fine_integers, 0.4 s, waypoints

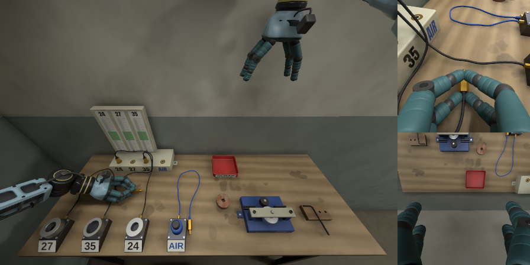R 532 -203 457, 0 0 -100, 0 100 0, 112, tips 19 -66 131, 19 66 131, -19 66 131, -19 -66 131. L 404 285 32, 19 -75 -63, -97 -24 0, 0, tips 18 6 130, 19 -5 130, -19 -9 131, -19 9 131. Base. Camera 138 1 579, 75 -1 -66, -1 -100 0
53195,-20298,45717,15,-31396,21,11170,1857,-6585,13116,1857,6570,13121,-1857,6570,13121,-1857,-6569,13122,40350,28474,3165,19190,-15046,9141,0,1847,573,12996,1857,-519,13028,-1857,-928,13110,-1857,918,13093,0,0,0

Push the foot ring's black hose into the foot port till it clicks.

53210,-20284,45708,14,-31390,2,11170,1857,-6583,13116,1857,6567,13122,-1857,6567,13122,-1857,-6567,13122,40350,28477,3159,19189,-15046,9143,0,1847,-1098,12085,1857,1969,11408,-1857,1871,11410,-1857,-1860,11389,2,-3,-1
